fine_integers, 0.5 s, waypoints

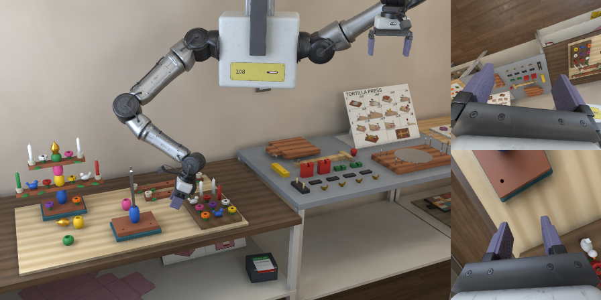R 338 -287 117, 8 -42 -90, -98 -19 0, 47. L 405 414 719, 0 0 -100, 0 -100 0, 94. Base. Camera 1999 90 1037, -92 -10 -39, -11 99 0
33821,-28669,11687,21717,-17981,4908,4678,40514,41444,71860,-31412,-14,-8,9400,0,0,0

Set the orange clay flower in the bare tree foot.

32544,-20776,10941,20406,-24191,-213,4678,40510,41441,71857,-31413,-14,-6,9400,5,-4,1
